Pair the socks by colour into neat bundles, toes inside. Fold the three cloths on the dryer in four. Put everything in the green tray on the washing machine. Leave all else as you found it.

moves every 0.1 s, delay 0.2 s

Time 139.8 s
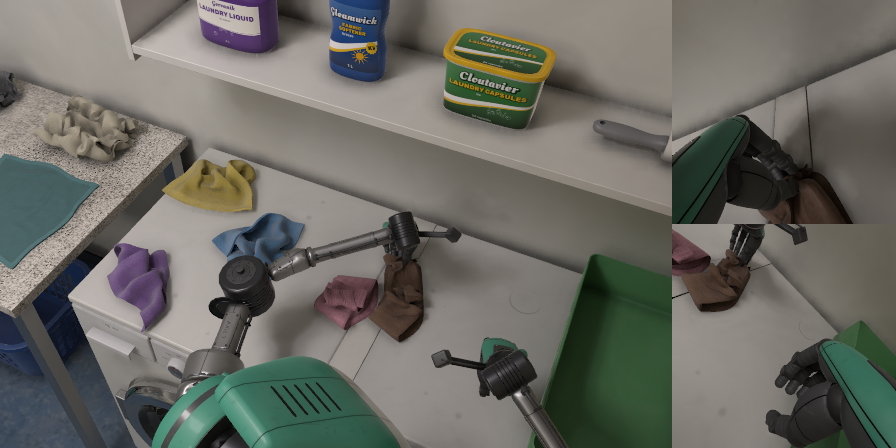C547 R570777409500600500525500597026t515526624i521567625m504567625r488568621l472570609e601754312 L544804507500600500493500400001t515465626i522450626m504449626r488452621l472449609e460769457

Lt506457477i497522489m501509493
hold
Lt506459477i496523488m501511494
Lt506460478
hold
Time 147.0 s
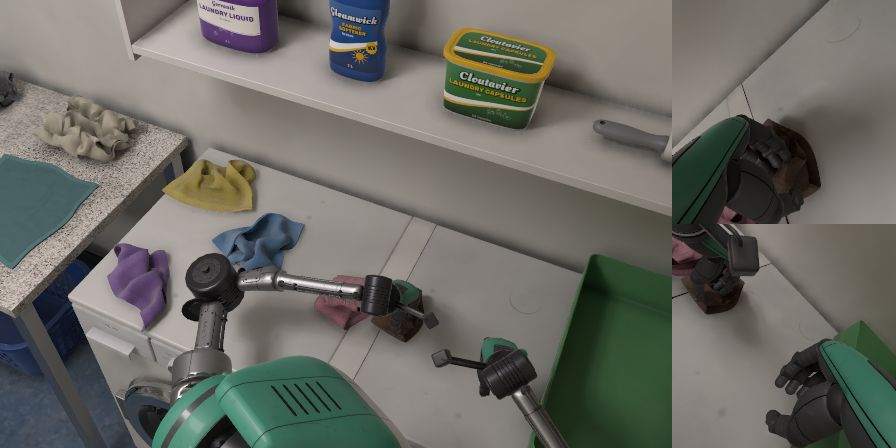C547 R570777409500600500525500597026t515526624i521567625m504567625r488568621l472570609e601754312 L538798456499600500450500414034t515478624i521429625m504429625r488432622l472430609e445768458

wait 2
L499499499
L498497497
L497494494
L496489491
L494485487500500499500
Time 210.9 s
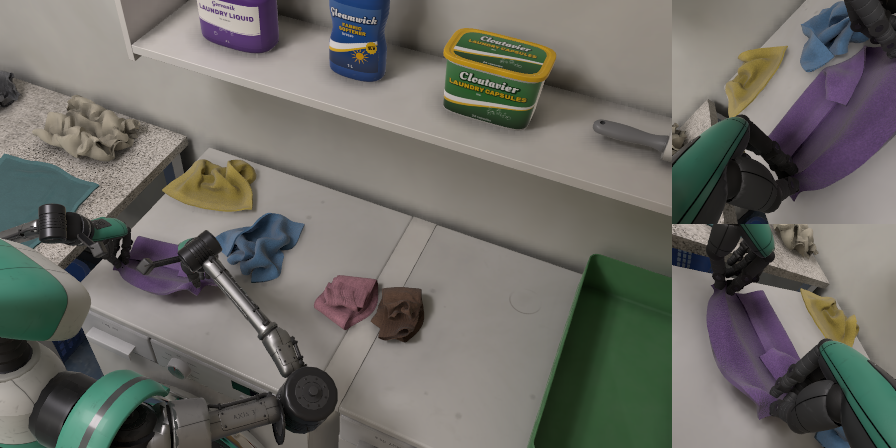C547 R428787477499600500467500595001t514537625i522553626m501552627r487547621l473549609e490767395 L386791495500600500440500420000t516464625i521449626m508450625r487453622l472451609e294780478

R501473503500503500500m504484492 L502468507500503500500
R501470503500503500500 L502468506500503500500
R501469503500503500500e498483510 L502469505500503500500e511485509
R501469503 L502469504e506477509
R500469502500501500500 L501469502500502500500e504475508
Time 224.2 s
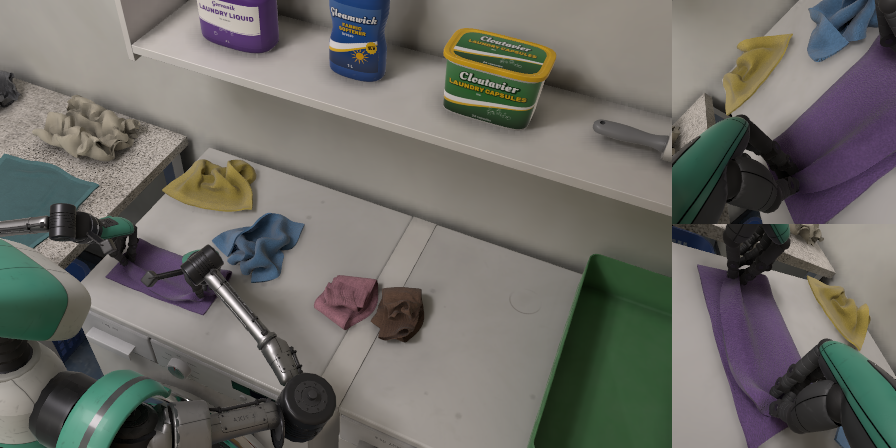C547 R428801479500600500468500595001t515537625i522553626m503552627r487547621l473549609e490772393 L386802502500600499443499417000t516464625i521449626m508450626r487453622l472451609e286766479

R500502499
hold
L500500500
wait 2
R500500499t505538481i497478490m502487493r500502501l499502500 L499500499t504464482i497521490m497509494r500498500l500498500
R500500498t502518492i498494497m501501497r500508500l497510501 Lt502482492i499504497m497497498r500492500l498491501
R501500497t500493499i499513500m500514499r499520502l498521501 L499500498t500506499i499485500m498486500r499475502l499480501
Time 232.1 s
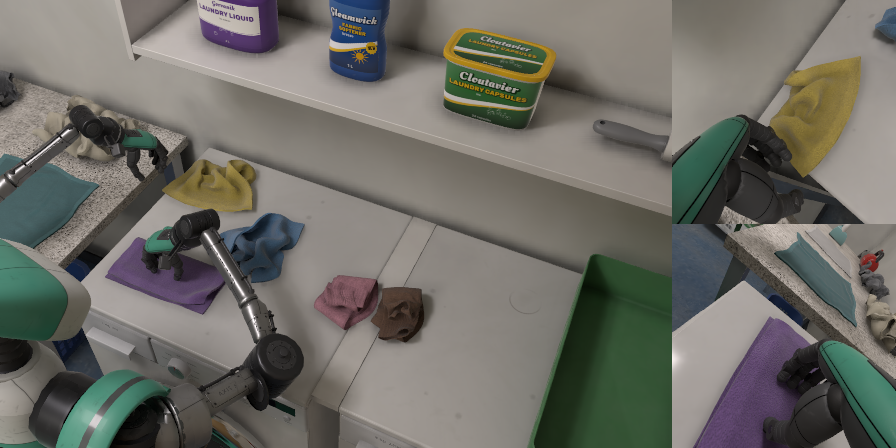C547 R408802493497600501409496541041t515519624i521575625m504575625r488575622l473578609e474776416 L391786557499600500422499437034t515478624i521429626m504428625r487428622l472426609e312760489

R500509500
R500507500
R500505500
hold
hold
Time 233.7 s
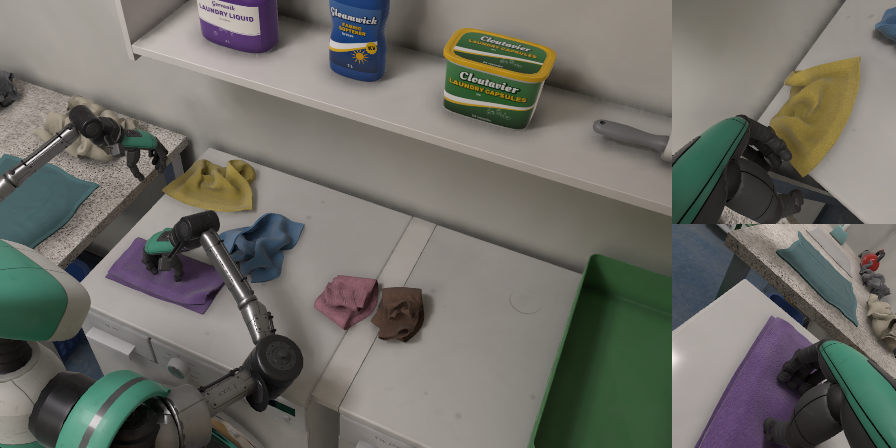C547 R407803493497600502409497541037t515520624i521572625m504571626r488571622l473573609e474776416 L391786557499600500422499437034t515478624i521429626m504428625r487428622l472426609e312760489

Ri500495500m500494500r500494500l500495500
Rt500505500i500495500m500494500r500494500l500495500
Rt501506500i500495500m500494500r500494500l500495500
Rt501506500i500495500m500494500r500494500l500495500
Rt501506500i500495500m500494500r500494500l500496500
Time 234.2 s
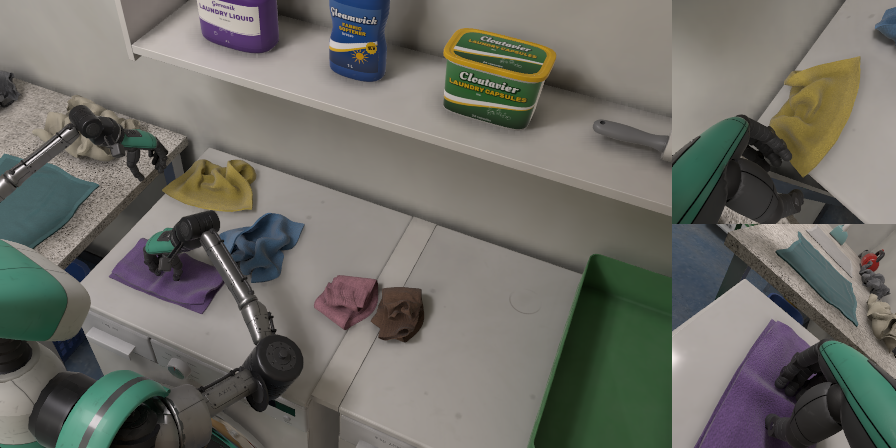C547 R408803493497600502409496541025t514523625i521565625m504563626r488562622l473565609e474776416 L391786557499600500422499437034t515478624i521429626m504428625r487428622l472426609e312760489

Rt500507500i500495500m500494500r500494500l500496500
Rt500507500i500495500m500494500r500494499l500496500
Rt500507500i500494500m500493500r500494499l500496500
Rt500508499i500494500m500493499r500494500l500496500
Rt500503499i500493500l500496500
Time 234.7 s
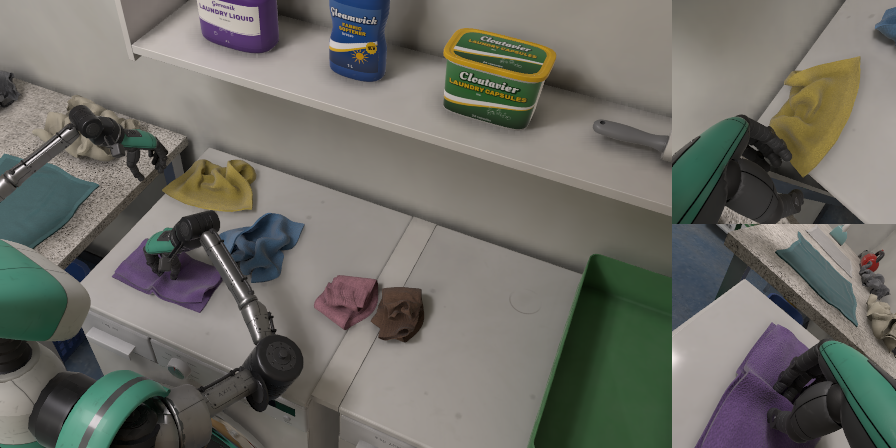C547 R408803493497600502409496541013t515529625i521558626m504556626r488553622l473559609e474776416 L391786557499600500422499437034t515478624i521429626m504428625r487428622l472426609e312760489

Ri501493499m501498499r500496500l500496500
Ri501491498l500495500
R501504499t502520495i499490496m501494497l500494500
R501504499t503534487i498484492m500490495
Rt506545479i497479489m501488494
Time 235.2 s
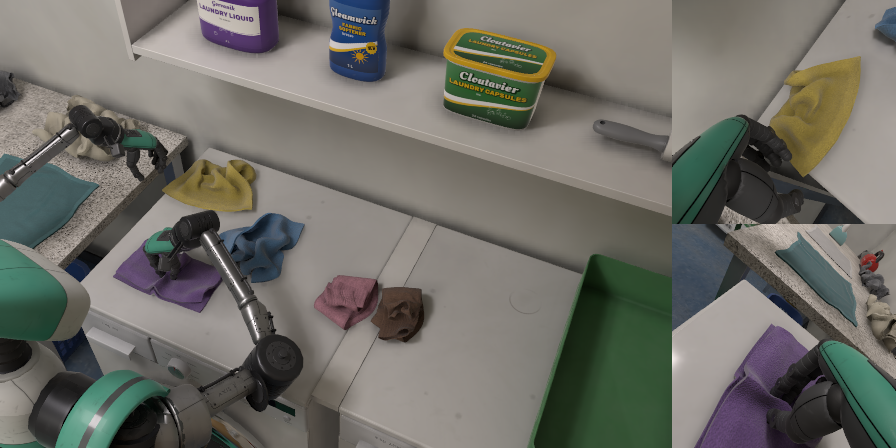C547 R407803493497600502409496541009t515528625i522552626m504553626r487547622l472552609e474776416 L391786557499600500422499437034t515478624i521429626m504428625r487428622l472426609e312760489

Rt506543479
R500504500m501489494
Rt505542479i497478489m498488494
hold
R500505500m500487494
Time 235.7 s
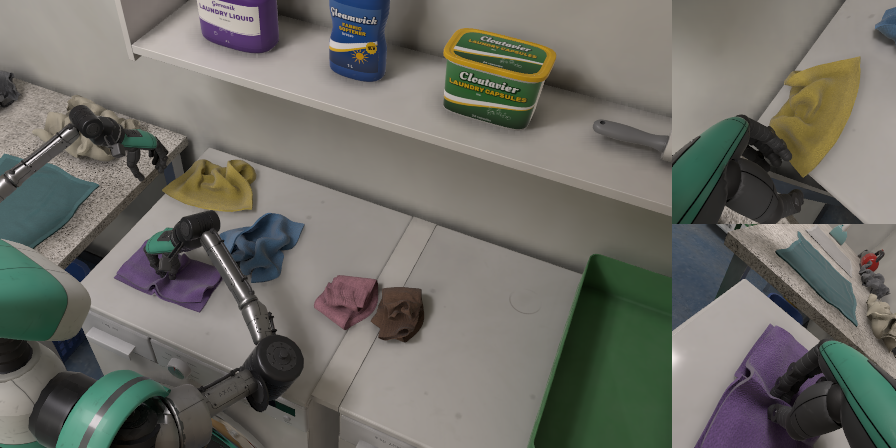C547 R408803493497600502409496542004t516532625i522551626m507552625r487548622l473549609e474776416 L391786557499600500422499437034t515478624i521429626m504428625r487428622l472426609e312760489

Rt506543479i497477489
Rm502487494
hold
Rt504543478
Ri497477488
R500505500
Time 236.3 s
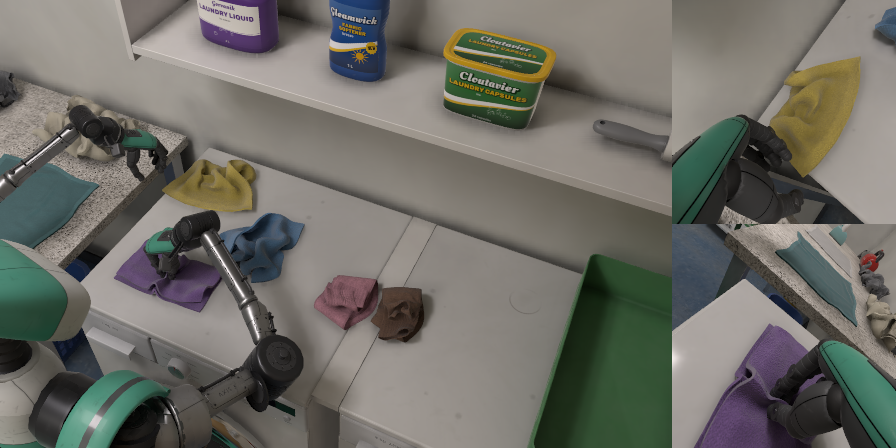C547 R408803493497600502409496541003t516532625i521551626m507551626r487547622l473549609e474776416 L391786557499600500422499437034t515478624i521429626m504428625r487428622l472426609e312760489

R500502500
R500499500499500499500
R499493500499499498500
R499487499499499498500m498486493
R499482499499500499500
R500479499499500499500
R500478499
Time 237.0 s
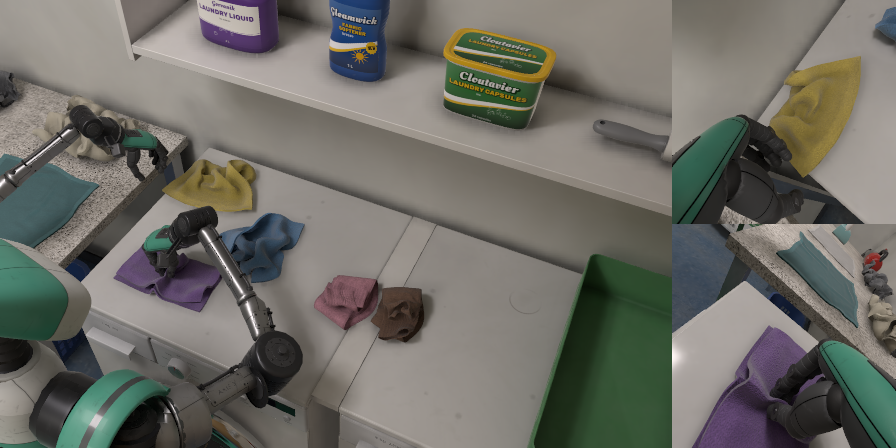C547 R407800493499600501409499541003t516532625i521551626m506551626r488547622l473549609e474775417 L391786557499600500422499437034t515478624i521429626m504428625r487428622l472426609e312760489

R500478499
R499478498
R500478498
R500478497
R501479497
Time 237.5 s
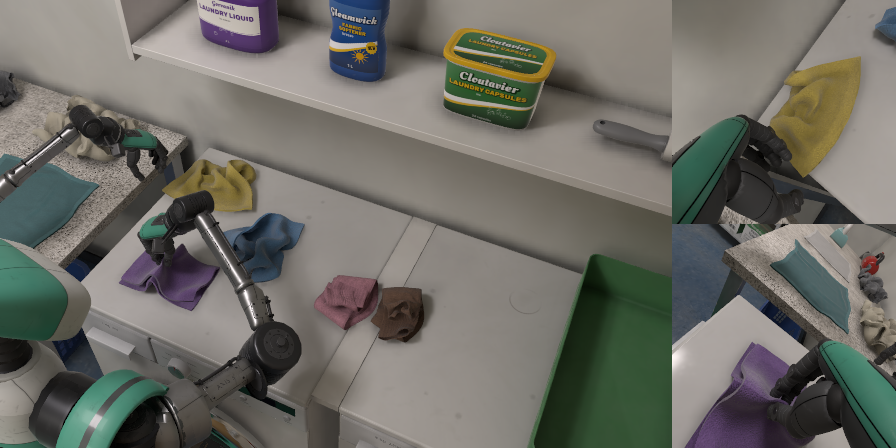C547 R407789492500600500409500541003t516532625i521551626m505551626r488547622l473549609e473769420 L391786557499600500422499437034t515478624i521429626m504428625r487428622l472426609e312760489

R501479496
R501479496
R500480496
R500483496e501489501
R501487497
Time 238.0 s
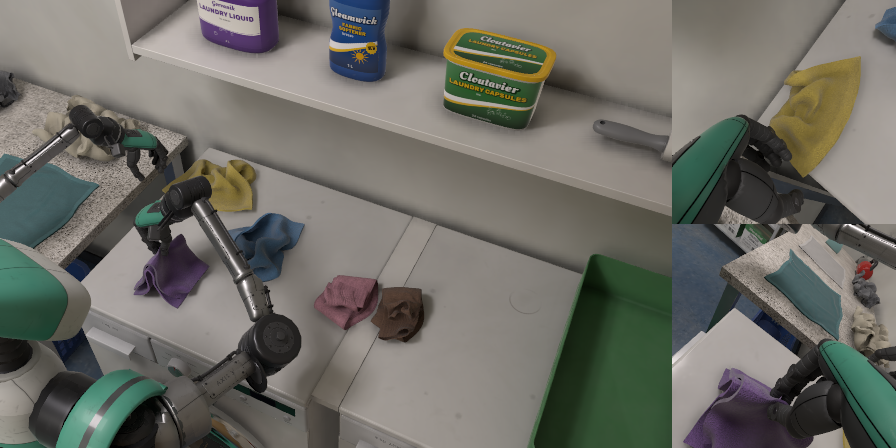C547 R408778491500600500409500541003t516532625i521551626m505551626r488547622l473549609e473764421 L391786557499600500422499437034t515478624i521429626m504428625r487428622l472426609e312760489

R501491498
R500496499
R500498500
hold
hold
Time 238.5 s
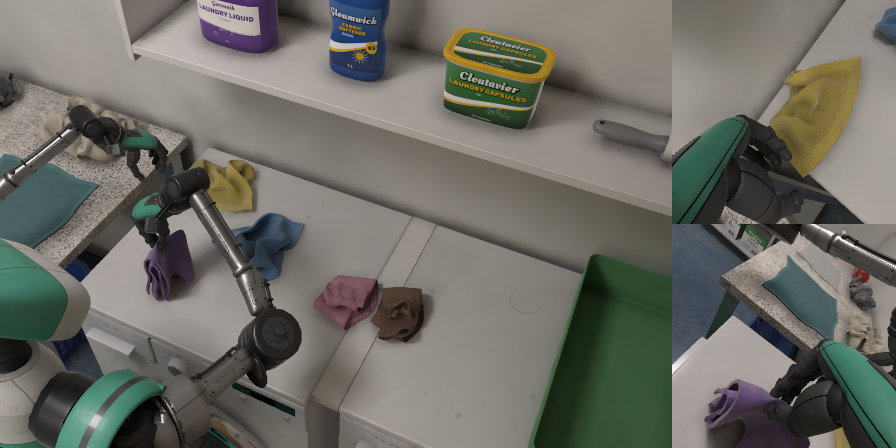C547 R408774490500600500409500541003t516532625i521551626m505551626r488547622l473549609e474762421 L391786557499600500422499437034t515478624i521429626m504428625r487428622l472426609e312760489

hold
hold
hold
hold
hold
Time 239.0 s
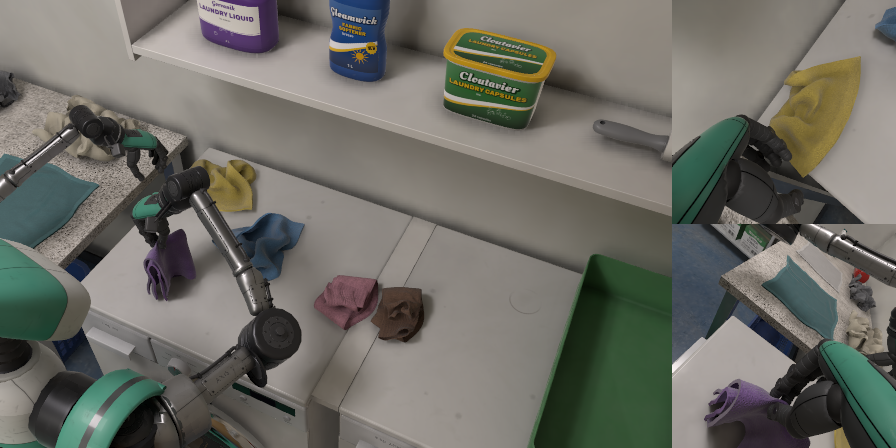C547 R408773490500600500409500541003t516532625i521551626m505551626r488547622l473549609e474762421 L391786557499600500422499437034t515478624i521429626m504428625r487428622l472426609e312760489

hold
hold
hold
hold
hold
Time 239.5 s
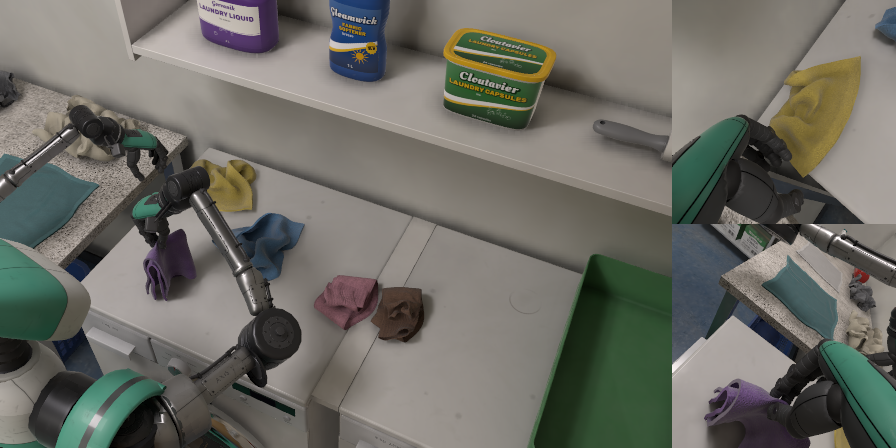C547 R408773490500600500409500541003t516532625i521551626m505551626r488547622l473549609e474762421 L391786557499600500422499437034t515478624i521429626m504428625r487428622l472426609e312760489

hold
hold
hold
hold
hold
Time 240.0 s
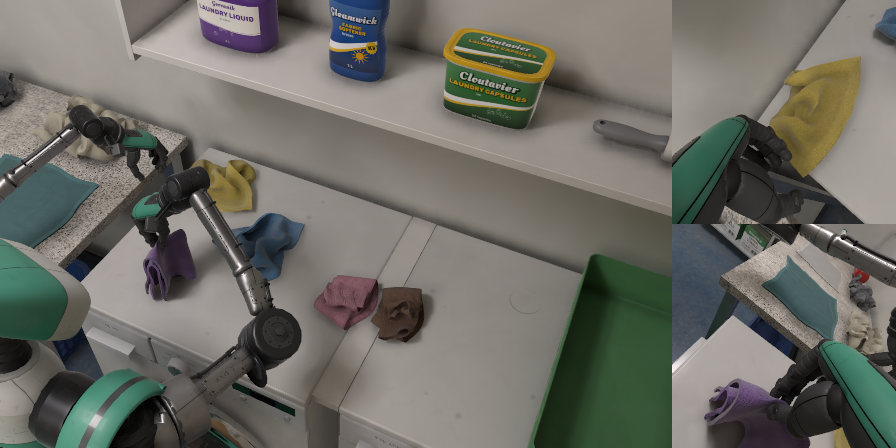C547 R408773490500600500409500541003t516532625i521551626m505551626r488547622l473549609e474762421 L391786557499600500422499437034t515478624i521429626m504428625r487428622l472426609e312760489

hold
hold
hold
hold
hold
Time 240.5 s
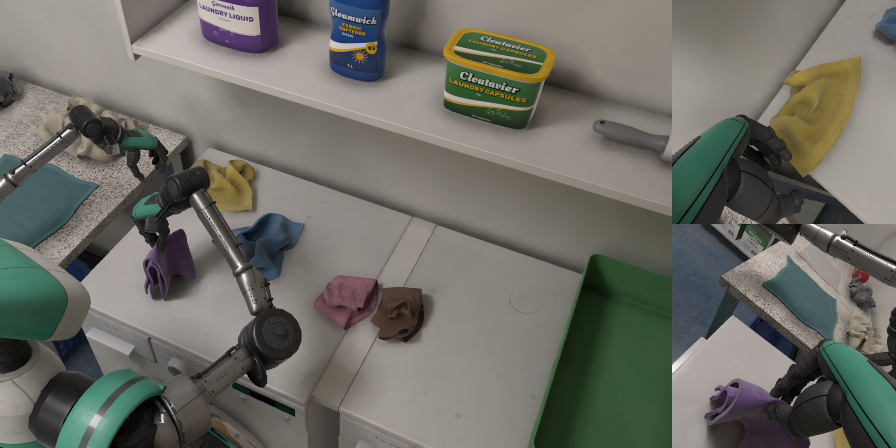C547 R408773490500600500409500541003t516532625i521551626m505551626r488547622l473549609e474762421 L391786557499600500422499437034t515478624i521429626m504428625r487428622l472426609e312760489

hold
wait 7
R503498496
R508496492
R514494487
R518492484
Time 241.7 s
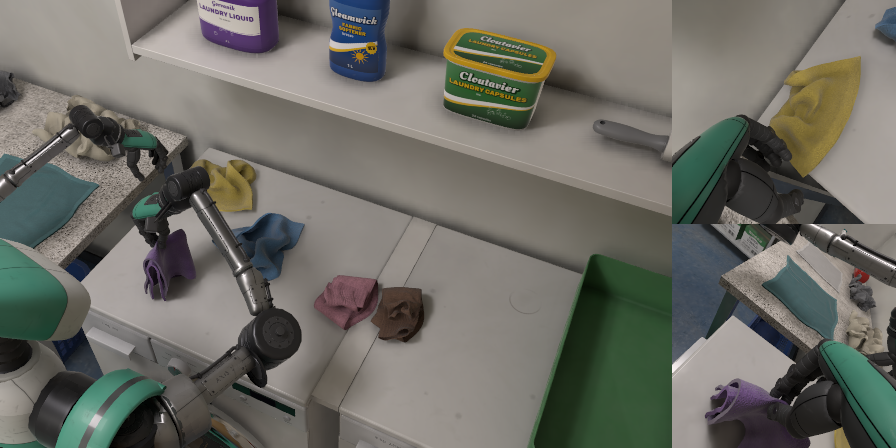C547 R408773489500600500409500541003t516532625i521551626m505551626r488547622l473549609e474762421 L391786557499600500422499437034t515478624i521429626m504428625r487428622l472426609e312760489

R522491481
R525490479
R527491478
R528492478
R529495480499501500500
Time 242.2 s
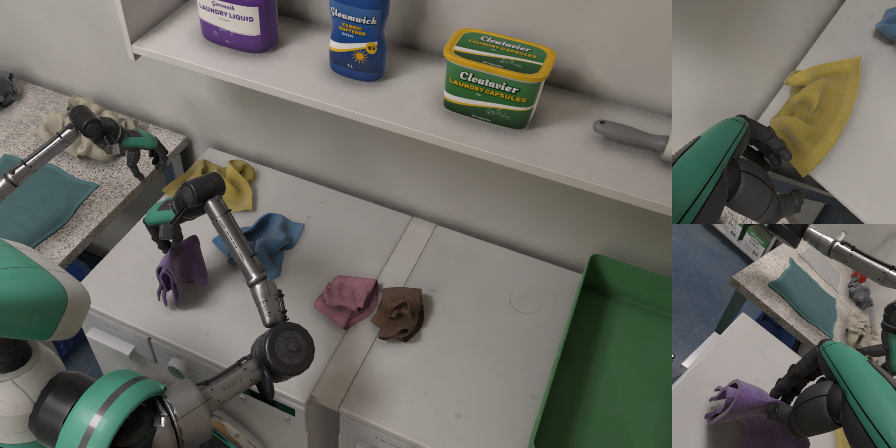C547 R419769480500600500409500541003t516532625i521551626m505551626r488547622l473549609e482762411 L391786557499600500422499437034t515478624i521429626m504428625r487428622l472426609e312760489

R530498481e515499475
R530499482
R530499481
R530500482
R531500482
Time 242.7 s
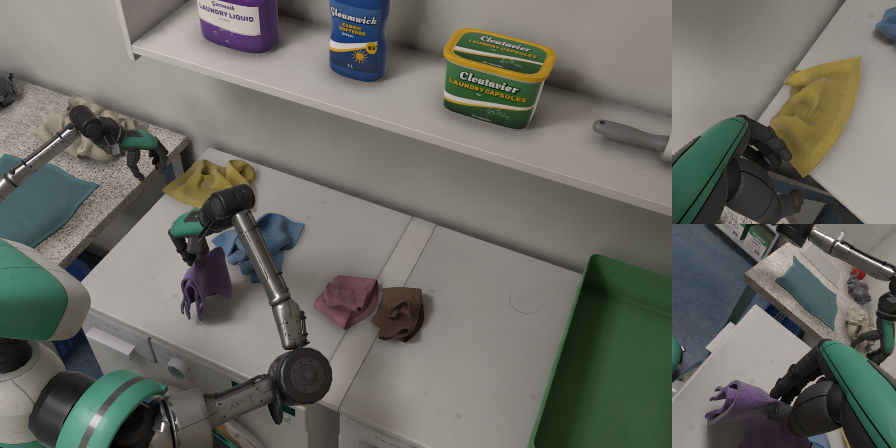C547 R433767471500600500409500542003t516532625i521551626m505551626r488547622l473549609e488763401 L391786557499600500422499437034t515478624i521429626m504428625r487428622l472426609e312760489

R531500482
R531500482
R531499482
R531499482500501499500
R531499482e506495474
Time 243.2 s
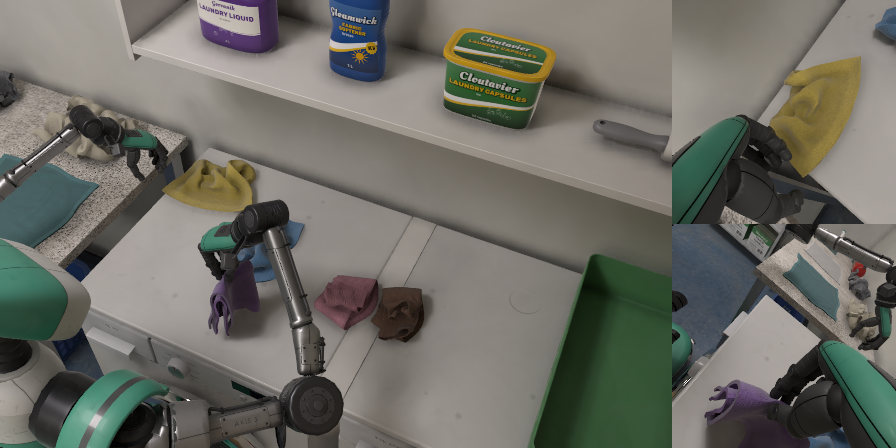C547 R448768462500600500409500542003t516532625i521551626m505551626r488547622l473549609e493763389 L391786557499600500422499437034t515478624i521429626m504428625r487428622l472426609e312760489

R531500482
R532500483
R532500483
R532499483
R532499483
